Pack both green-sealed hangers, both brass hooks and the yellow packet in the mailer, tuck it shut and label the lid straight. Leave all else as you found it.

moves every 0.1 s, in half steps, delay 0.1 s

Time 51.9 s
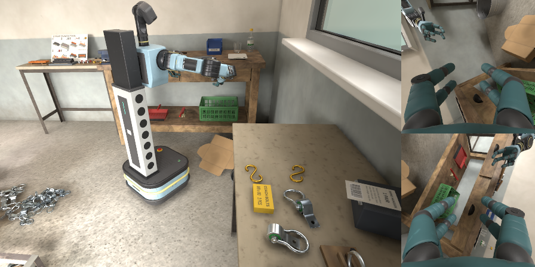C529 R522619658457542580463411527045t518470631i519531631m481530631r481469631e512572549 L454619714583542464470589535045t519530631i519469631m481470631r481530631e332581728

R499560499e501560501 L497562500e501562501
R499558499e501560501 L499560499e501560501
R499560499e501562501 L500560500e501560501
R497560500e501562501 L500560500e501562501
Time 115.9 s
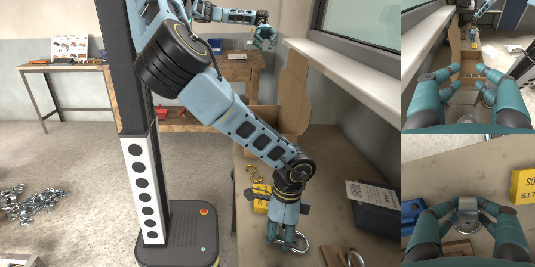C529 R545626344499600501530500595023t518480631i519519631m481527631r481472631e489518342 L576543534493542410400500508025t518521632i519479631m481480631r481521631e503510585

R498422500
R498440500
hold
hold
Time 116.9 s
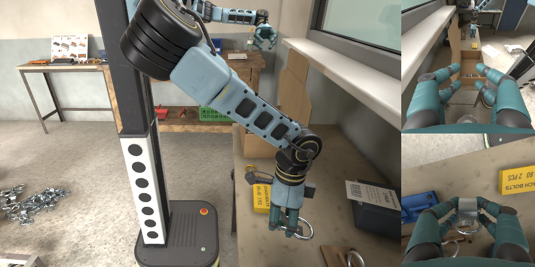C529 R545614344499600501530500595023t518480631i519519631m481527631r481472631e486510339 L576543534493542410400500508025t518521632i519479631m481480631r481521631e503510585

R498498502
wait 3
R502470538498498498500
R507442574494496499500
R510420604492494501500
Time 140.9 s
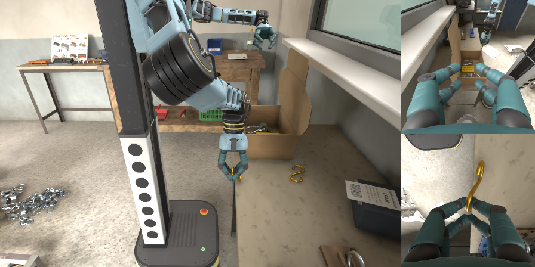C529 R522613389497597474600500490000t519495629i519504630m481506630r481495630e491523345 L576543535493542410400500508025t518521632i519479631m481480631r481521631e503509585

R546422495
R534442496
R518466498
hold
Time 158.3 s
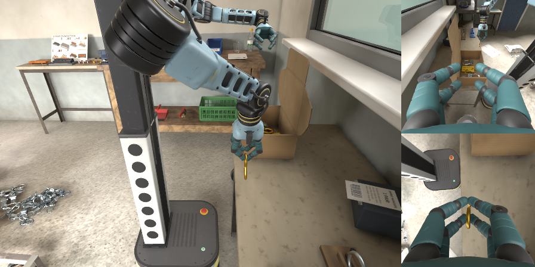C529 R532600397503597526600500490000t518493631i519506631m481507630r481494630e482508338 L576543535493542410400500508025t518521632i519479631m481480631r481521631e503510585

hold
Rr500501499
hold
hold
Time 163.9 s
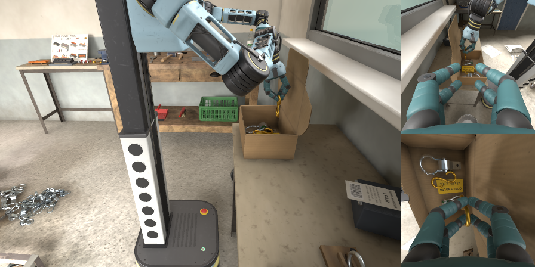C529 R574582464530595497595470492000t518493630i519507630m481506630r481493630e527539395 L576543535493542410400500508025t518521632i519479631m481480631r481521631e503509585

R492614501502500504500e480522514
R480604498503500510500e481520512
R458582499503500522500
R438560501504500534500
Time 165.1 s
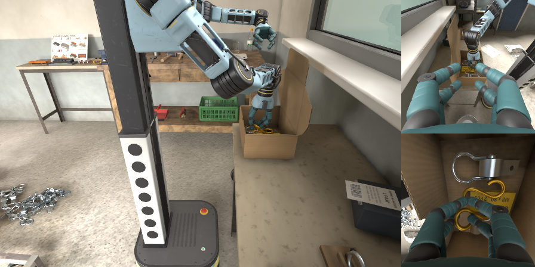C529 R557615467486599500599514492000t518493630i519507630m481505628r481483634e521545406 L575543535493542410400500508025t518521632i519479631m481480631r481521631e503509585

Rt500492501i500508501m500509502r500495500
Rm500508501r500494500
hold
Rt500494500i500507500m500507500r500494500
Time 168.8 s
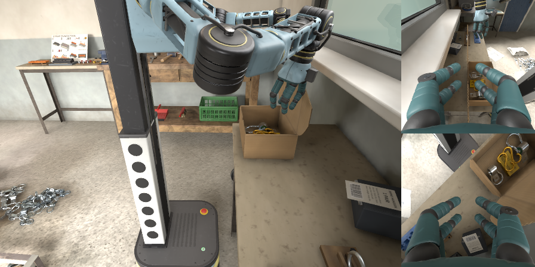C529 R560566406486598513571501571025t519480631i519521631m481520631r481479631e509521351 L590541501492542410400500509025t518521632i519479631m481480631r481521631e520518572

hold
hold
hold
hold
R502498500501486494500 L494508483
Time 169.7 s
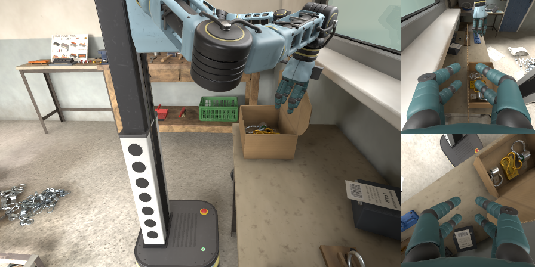C529 R561564404489598513557496582025t519480631i519521631m481520631r481479631e508519349 L589543497492542410400500509025t518521632i519479631m481480631r481521631e521520571

R515496504506452483500 L493524444t500494500i500505500m500505500r500495500
R515496504506450483500 L493518461
R515494504506450483500 L493510477t500494500i500505500m500506500r500495500
R515494504506450483500 Lt500494500i500505500m500506500r500495500
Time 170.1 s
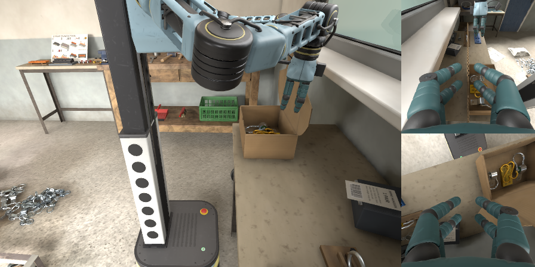C529 R564564404494599514533489594025t519480631i519521631m481520631r481479631e508518349 L589547489492542410400500509018t518516632i519482631m481483631r481518631e522521569

R515494504506452483500 L496500496500500496500t500494500i500505500m500506500r500495500
R515494504508452483500 L492500501498500484500t500494500i500505500m500506500r500495500
R515496504508452483500 L486500502498500470500t500494500i500505500m500506500r500495500
R515496504506452483500 L480500502497500458500t500495500i500505500m500506500r500495500
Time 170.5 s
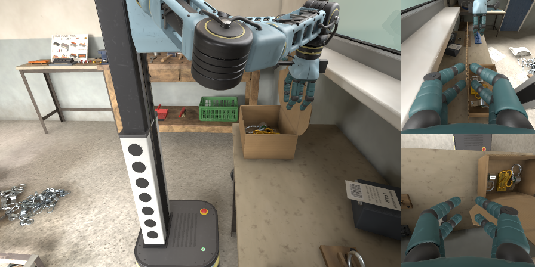C529 R567563405499599517506484598025t519480631i519521631m481520631r481479631e508518349 L588547487493542410400502509005t518509632i519488631m481489631r481512631e522522569

R515496504506452483500 L476500503496500452500i500505500m500505500r500495500
R515494504506452483500 L476502503496500450500t500497499i500502499m500502499r500498499
R514494502506450483500 L476504503496500450500t500493496i500510495m500508495r500490495
R514496502506450483500 L478506501496500450500t500489494i500518491m500514492r500482491
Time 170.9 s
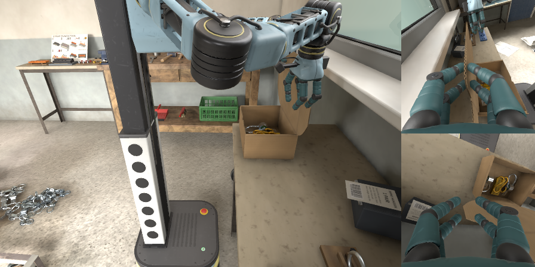C529 R570563406502598520479481596025t519480631i519521631m481520631r481479631e508518348 L586547488503541409404525508000t518505632i519489632m481493632r481510632e516523573

R514496502506450481500 L478508501496500448500t500488493i500523487m500517490r500478488
R515496504508452481500 L480510502496502448500t500490495i500523488m500516492
R517496504506452483500 L480510502496502448500i500522489m500515492r500479489
R517496504506452483500 L480512502496502448500
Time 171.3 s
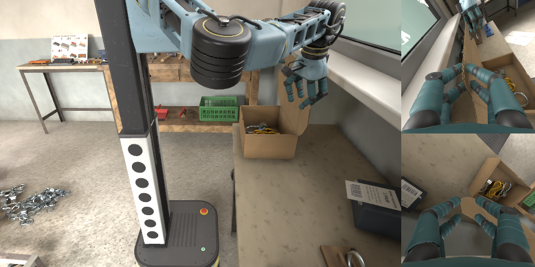C529 R572562406505597525452481586025t519480631i519521631m481520631r481479631e507517348 L583548488513537408414550507000t519502630i519488632m481496630r481510631e508524577

R517496504506452483500 L482514502496500448500e461514509
R517496504506452483500 L484516502496500448500t500492496e462516504
R517494504506452483500 L484518502496500446500e462522500
R517494504506450483500 L484518502496502446500
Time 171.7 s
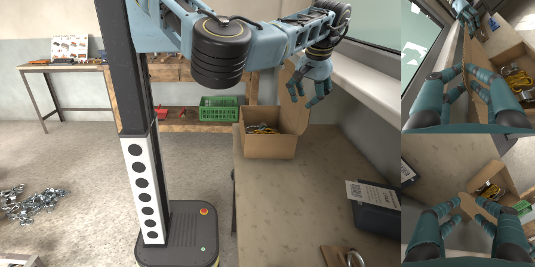C529 R575562407507595530430483570025t519480631i519521631m481520631r481479631e508518349 L580550488522530407430571506000t519502630i519488632m481496630r481510631e502526579

R517494504508450483500 L486518502496502448500
R517496504508452483500 L488518501496502448500
R517496504506452483500 L488520501496500448500
R517496504506452481500 L488520501496500446500
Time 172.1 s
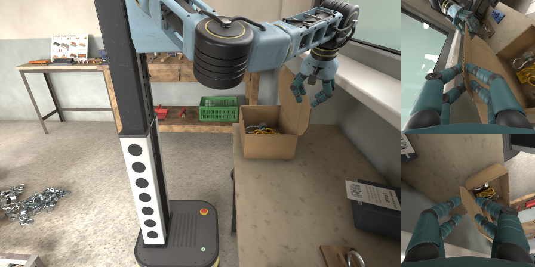C529 R578561408506593535413488548025t519480631i519521631m481520631r481479631e509518349 L578552488529520406452588504000t519502630i519488632m481496630r481510631e496530578

R517494504506452481500 L488522501496500446500
R517494504506450483500 L490522503496500448500i500523488m500514493
R516496502506454483500 L492522503496500448500
R510498503505466487500 L494520503496500448500e474548453
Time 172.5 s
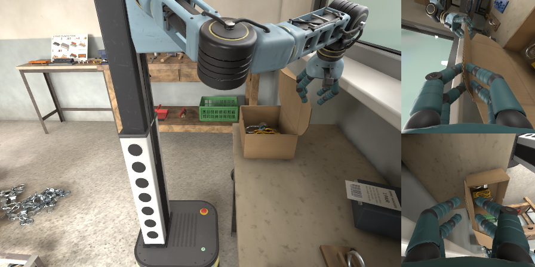C529 R581560409505592540403495523025t519480631i519521631m481520631r481479631e511519351 L577555488533510406478597502000t519502630i519488632m481496630r481510631e490538573

L494520503496500448500e480546452
R500498502 L494520503496500446500e486544449
L496520502496500446500
L498520502496500446500
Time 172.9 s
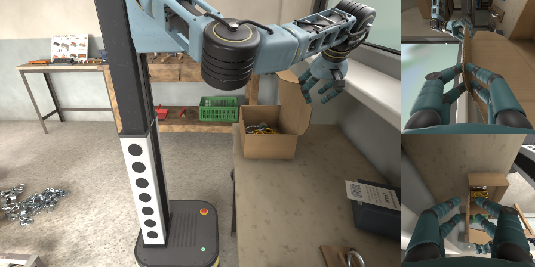C529 R582560409504590542400500509025t519480631i519521631m481520631r481479631e512519352 L576558489534498406504600500000t519502630i519488632m481496630r481510631e486546566

L498518502496500450500
L498514500498500462500t500493496m500512493r500478488
L498506500498502480500
L498496500500502504500
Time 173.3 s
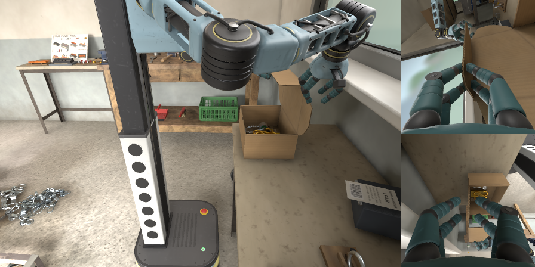C529 R582560409504590542400500508025t519480631i519521631m481520631r481479631e512519352 L576561489533487406529596497000t519502630i519488632m481497630r481511631e485551558

L498486500503500526500
L498480500505500540500e503470546
L496478500506500548500t500494498i500518491m500509496r500483492
L498478500506500550500t500498499i500506498m500503499r500494498
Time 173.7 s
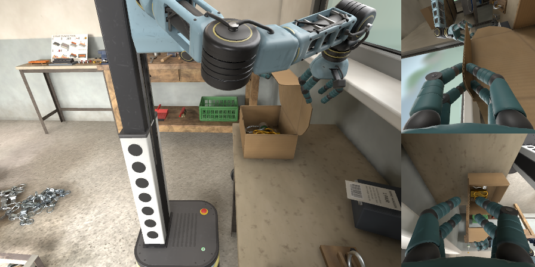C529 R582560409504590542400500508025t519480631i519521631m481520631r481479631e512519352 L576560488533491406521598498000t519503630i519489631m481496630r481511631e485550560

L500478500504500552500t500501500i500499500m500499500r500501500
L500480500504500552500t500503500i500496500m500497500r500504500
L502480500504500552500t500505500i500495500m500496500r500505500
L504480500504500552500t500518500i500485499m500483500r500515500
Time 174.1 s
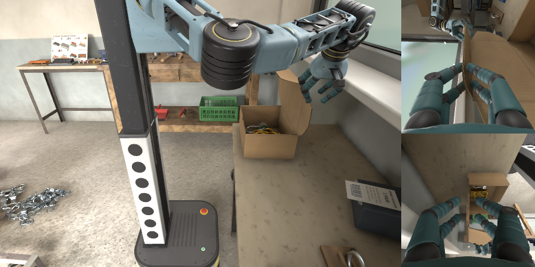C529 R582560409504591542400500508025t519480631i519521631m481520631r481479631e512519352 L576557489534503406493600500002t519505630i519486632m481494631r481512631e487543569

L504480500504500552500i500485499m500480500r500510500e539444542
L504482500504500552500t500512500i500487498m500486500r500506500
L506480499504500552500i500495499m500495500
L506482501506500554500i500503500
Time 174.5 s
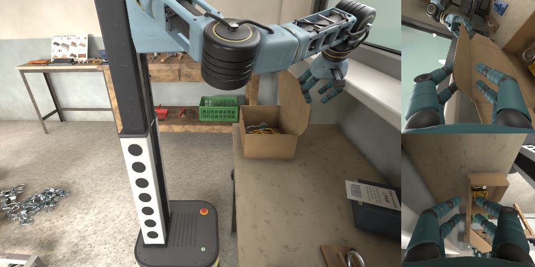C529 R582560409504591542400500508025t519480631i519521631m481520631r481479631e512519352 L577555488532514406466594503034t519521630i519471631m481477631r481523631e492535575

L508482501506500552500i500507501
L506486501504500538500m500501500
Li500504500
hold
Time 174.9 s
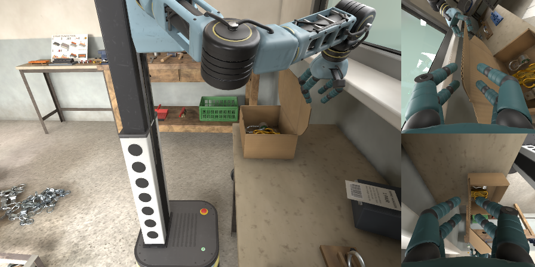C529 R582560409504591542400500508025t519480631i519521631m481520631r481479631e512519352 L578552488526525407442581505032t519523631i519475631m481476631r481523631e498528579

hold
hold
hold
L489492525
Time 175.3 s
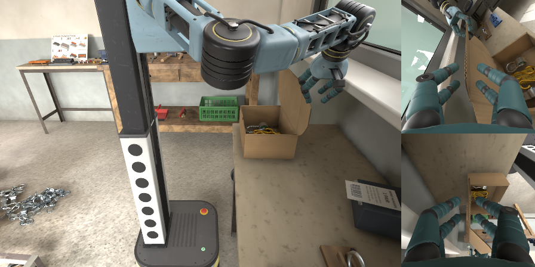C529 R582560409504591542400500508025t519480631i519521631m481520631r481479631e512519351 L579552489525526407439579506030t519523631i519476631m481477631r481523631e499527579

L482484550r500499500
L478480569502502498500t500497500i500506499m500506499r500493499
L480480571503506494500t500498501i500503500m500503500r500498500
L487484560508512485500t500496499i500507498m500507498r500493498
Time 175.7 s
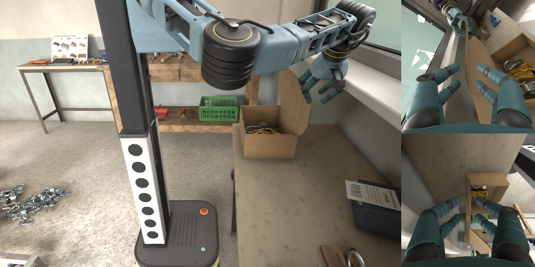C529 R582560409504590542400500508025t519480631i519521631m481520631r481479631e512519352 L577550496525526407439579506027t519521631i519479631m481479631r481520631e496524582

L497490545515518476500t500501500i500499500m500499500r500501500
L504494532519522470500t500501500i500499501m500499501
L509496523522526465500t500501501i500498501e520496498
L508498519522528463500
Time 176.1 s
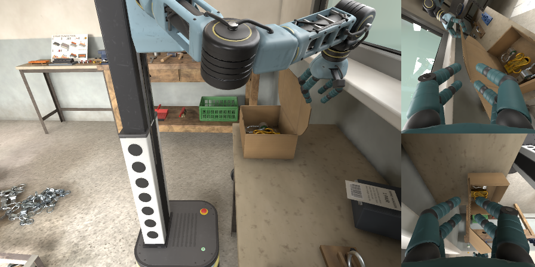C529 R582560409504591542400500508025t519480631i519521631m481520631r481479631e512519352 L576549503520531407450585517025t519521631i519480631m481480631r481519631e494521584

L508500519524528461500
L506500519524528461500
L508500519524528463500
L508498519524528463500
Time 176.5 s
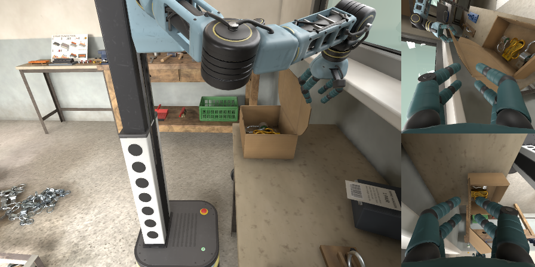C529 R582560409504591542400500508025t519480631i519521631m481520631r481479631e512519352 L578549506513539409473590534025t519521631i519480631m481480631r481520631e498521583

L510498519524526463500
L508498519524526461500
L508498517524526461500
L508498517526528461500
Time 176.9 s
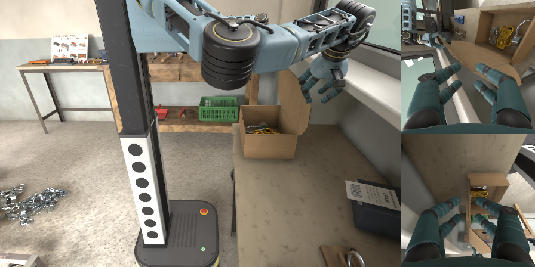C529 R582560409504591542400500508025t519480631i519521631m481520631r481479631e512519351 L579549509509548412497588547025t519521631i519480631m481480631r481520631e501521582

L508498517526528463500
L508500517524528463500
L508500517524528463500
L508500515522530463500
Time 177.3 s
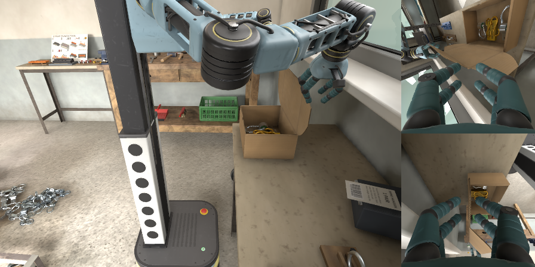C529 R582560409504591542400500508025t519480631i519521631m481520631r481479631e512519351 L581549512507557418522579557025t519521631i519480631m481480631r481520631e503520581

L508502515522530465500
L508502513522532465500
L507504511522532467500
L509504509520534467500
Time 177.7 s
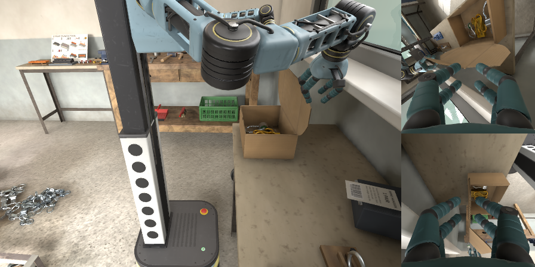C529 R582560409504591542400500508025t519480631i519521631m481520631r481479631e512519351 L583550515506565424546565560025t519521631i519480631m481480631r481520631e506520580

L509506509521536469500
L509506507519536470500
L511508507519538470500
L511510505517538472500
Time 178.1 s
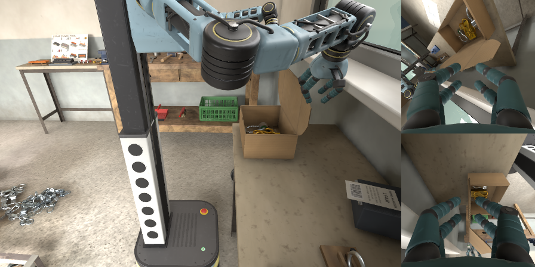C529 R582560409504591542400500508025t519480631i519521631m481520631r481479631e512519351 L584551516504572431567550555025t519521631i519480631m481480631r481520631e509520578

L510510503517540472500
L510512501517540474500
L510512501517542474500
L510514499517542476500
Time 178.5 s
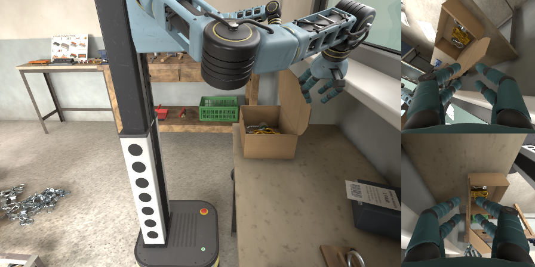C529 R582560409504591542400500508025t519480631i519521631m481520631r481479631e512519351 L586553517501578437584534542025t519521631i519480631m481480631r481520631e513521576

L510514499517542476500
L510514497517544476500
L512514499518544478500
L512514497518544478500
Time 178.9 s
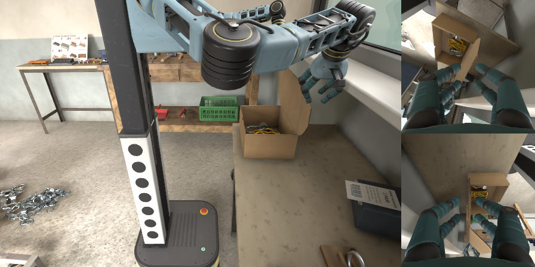C529 R582560409504591542400500508025t519480631i519521631m481520631r481479631e512519351 L588556517497583445595519523025t519521631i519480631m481480631r481520631e517521573

L512514497518544478500
L510514497517544476500
L510514497518542478500
L506510499512530484500
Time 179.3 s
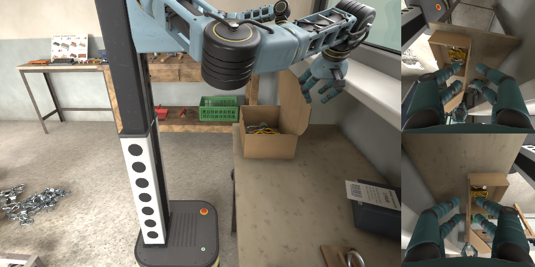C529 R582560409504591542400500508025t519480631i519521631m481520631r481479631e512519351 L590558516496588453600505501025t519521631i519480631m481480631r481520631e521521570

hold
L500502500504506496500
L498500500
hold
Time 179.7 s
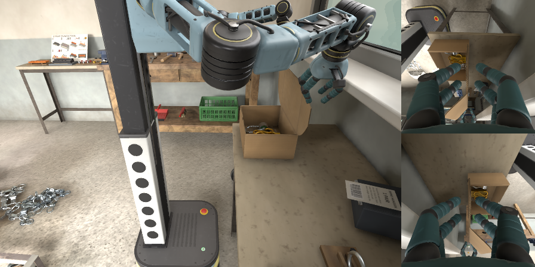C529 R582560409504591542400500508025t519480631i519521631m481520631r481479631e512519351 L591559516496591458600500491025t519521631i519480631m481480631r481520631e523521569

hold
R497516508 L499516492
R498532514 L500530484500502500500
R498532514 L498532484e505506491
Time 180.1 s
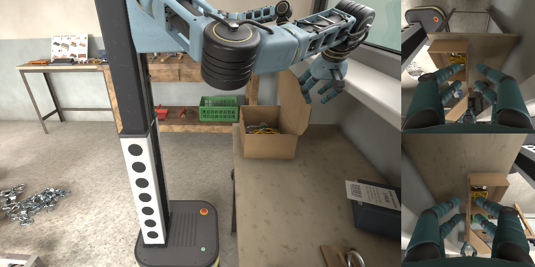C529 R582561409504591542400500508025t519480631i519521631m481520631r481479631e512519352 L591561516496591458600500491025t519521631i519480631m481480631r481520631e523521568

R497522510500502500500 L498522486
R497524512e505504505 L496526486
R498536518 L496536482
R499548524 L493548479
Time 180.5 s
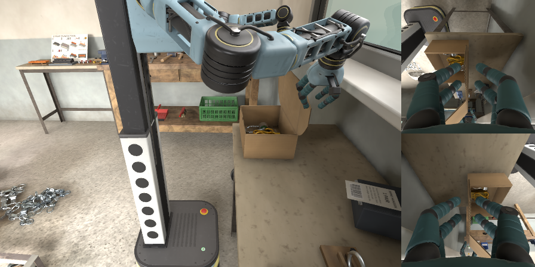C529 R582566411504591542400500509025t519480631i519521631m481520631r481479631e512521353 L591565513495591458599500490025t519521631i519480631m481480631r481520631e523522567

R499550524 L495550476
R500538518 L496538482
R499522510 L497522488
hold
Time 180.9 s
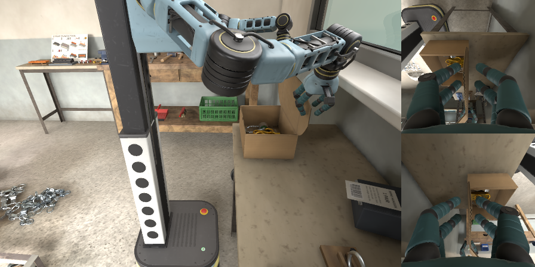C529 R583573415504591542400500509025t519480631i519521631m481520631r481479631e513523354 L591572510495591458599500490025t519521631i519480631m481480631r481520631e523525565

Rt500506500i500495500m500496500r500505500 Lt500494500i500505500m500505500r500495500
hold
Rt500506500i500495500m500496500r500505500 Lt500494500i500505500m500505500
Rt500506500i500495500m500496500r500505500 Lt500494500i500505500m500505500r500495500
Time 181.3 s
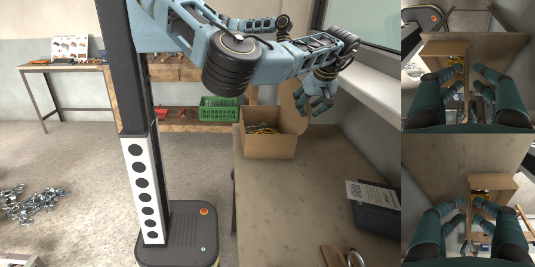C529 R583573415504591542400500509016t519485631i519517631m481517631r481483631e513524355 L591573510496591458599500490016t519516631i519483631m481483631r481517631e523525565

Rt500506500i500495500m500496500r500505500 Lt500494500i500505500m500505500r500495500
Rt500506500i500495500m500496500r500505500 Lt500494500i500505500m500505500
Rt500506500i500495500m500496500r500505500 Lt500494500i500505500m500505500r500495500
Rt500505500i500495500m500496500r500505500 Lt500495500i500505500m500505500r500495500
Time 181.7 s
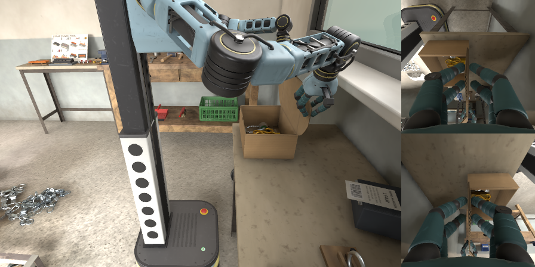C529 R583573415504591542400500509003t518492631i519511631m481513631r481489631e513524355 L591573510495591458599500490004t519509631i519489631m481489631r481512631e523525565

Rt500501499i500495500m500496500r500505500 Li500505500m500506500r500495500
Rt500500499i500500499m500496500r500505500 Lt500499499i500500499m500501499r500495500
R496500500500502500500i500500499m500496500 L496500500500496500500t500496498i500503498m500504498r500498499
R488500501500516500500t500503499i500496498m500498499r500502499 L490500499500484500500t500493497i500508496m500509496r500494497
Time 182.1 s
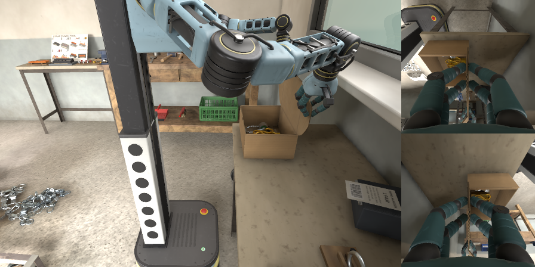C529 R583573415504591542400500509001t518493631i519510631m481509631r481493632e513524355 L591573510496591458599500490001t519507632i519490631m481491632r481507631e523525565

R478500503500530500500t500506498i500490497m500494497r500507497 L480498500500468498500t500490496i500514495m500514494r500490495
R470500506500542500500t500509496i500486494m500489494r500511494 L472498499500456498500i500514494m500515493r500489495
R467498508500548500500t500509495i500486494m500488494r500513493 L468498498500450498500t500490495r500490495
R469498510500552500500t500509496 L467498496500448500500
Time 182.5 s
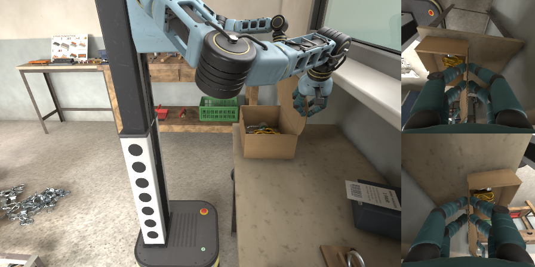C529 R580574416511591541403500525000t518494631i519508631m481508630r481494631e510523353 L589573510503591458600500506000t519506632i519492631m481492631r481506630e519526568

R469498512502552500500 L467498494500448500500
R470498516502552500500i500488495r500511494 L469498492498448500500
R470498518502552500500 L469498490498448500500
R472498519500554500500 L468498488498446500500
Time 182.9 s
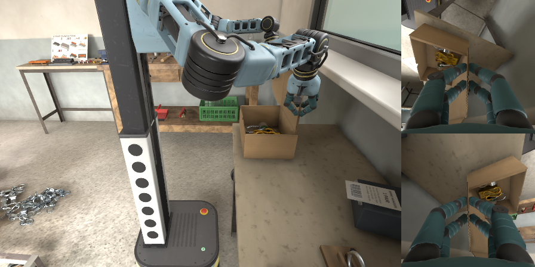C529 R576574417522591536414500551000t518493631i519507631m481509630r481494630e504523349 L584573509515591461594499533000t519506631i519492631m481492631r481506630e513526573

R474498521500554500500 L470498483500446500500
R475498523500554500500 L472498483500446500500
R477498525502552500500 L474498481498446500500
R479498527502552500500 L475498479498446500500
